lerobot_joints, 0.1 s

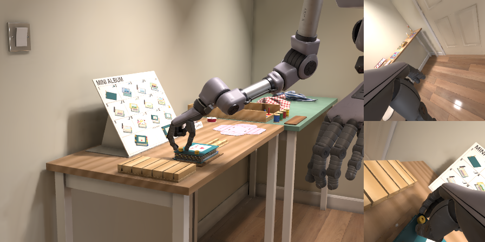R joints -15 20 87 -15 -45 58, 375 -470 52, 3 -4 -100, 77 -64 5, 22, tips 14 28 124, 22 65 125, 5 65 125, -11 40 66, -27 38 59. L joints 22 23 85 23 -71 -2, 592 425 239, 0 0 -100, -100 0 0, 96, tips 15 12 123, 26 -105 124, 5 -106 125, -16 -106 122, -40 -102 103. Torso joints 770. Base. Camera 1124 891 439, -47 -86 -19, -88 48 1
{"right_j1.pos": -15.0, "right_j2.pos": 19.7, "right_j3.pos": 86.6, "right_j4.pos": -15.1, "right_j5.pos": -44.7, "right_j6.pos": 57.5, "right_grip.pos": 22, "right_thumb_x.pos": 14.5, "right_thumb_y.pos": 28.2, "right_thumb_z.pos": 124.5, "right_index_x.pos": 22.1, "right_index_y.pos": 64.9, "right_index_z.pos": 125.4, "right_middle_x.pos": 5.0, "right_middle_y.pos": 64.7, "right_middle_z.pos": 125.2, "right_ring_x.pos": -11.3, "right_ring_y.pos": 40.3, "right_ring_z.pos": 65.8, "right_little_x.pos": -27.1, "right_little_y.pos": 37.9, "right_little_z.pos": 59.3, "left_j1.pos": 22.2, "left_j2.pos": 22.7, "left_j3.pos": 85.0, "left_j4.pos": 23.3, "left_j5.pos": -70.6, "left_j6.pos": -2.0, "left_grip.pos": 100, "left_thumb_x.pos": 15.0, "left_thumb_y.pos": 12.0, "left_thumb_z.pos": 123.1, "left_index_x.pos": 25.9, "left_index_y.pos": -105.4, "left_index_z.pos": 124.4, "left_middle_x.pos": 5.0, "left_middle_y.pos": -106.2, "left_middle_z.pos": 125.3, "left_ring_x.pos": -16.1, "left_ring_y.pos": -106.3, "left_ring_z.pos": 121.7, "left_little_x.pos": -39.7, "left_little_y.pos": -102.0, "left_little_z.pos": 103.2, "t1.pos": 769.7, "forward.pos": 0.0, "left.pos": 0.0, "turn_left.pos": 0.0}

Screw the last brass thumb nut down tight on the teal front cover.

{"right_j1.pos": -18.3, "right_j2.pos": 26.9, "right_j3.pos": 89.1, "right_j4.pos": 9.0, "right_j5.pos": -33.4, "right_j6.pos": 27.4, "right_grip.pos": 23, "right_thumb_x.pos": 14.6, "right_thumb_y.pos": 27.9, "right_thumb_z.pos": 124.4, "right_index_x.pos": 22.5, "right_index_y.pos": 64.9, "right_index_z.pos": 125.4, "right_middle_x.pos": 5.0, "right_middle_y.pos": 64.6, "right_middle_z.pos": 125.2, "right_ring_x.pos": -11.5, "right_ring_y.pos": 40.2, "right_ring_z.pos": 66.0, "right_little_x.pos": -27.4, "right_little_y.pos": 37.8, "right_little_z.pos": 59.5, "left_j1.pos": 22.1, "left_j2.pos": 22.6, "left_j3.pos": 85.0, "left_j4.pos": 23.2, "left_j5.pos": -70.6, "left_j6.pos": -2.0, "left_grip.pos": 100, "left_thumb_x.pos": 15.0, "left_thumb_y.pos": 12.0, "left_thumb_z.pos": 123.1, "left_index_x.pos": 25.9, "left_index_y.pos": -105.4, "left_index_z.pos": 124.4, "left_middle_x.pos": 5.0, "left_middle_y.pos": -106.2, "left_middle_z.pos": 125.3, "left_ring_x.pos": -16.1, "left_ring_y.pos": -106.3, "left_ring_z.pos": 121.7, "left_little_x.pos": -39.7, "left_little_y.pos": -102.0, "left_little_z.pos": 103.2, "t1.pos": 769.7, "forward.pos": 0.0, "left.pos": -0.3, "turn_left.pos": 0.0}
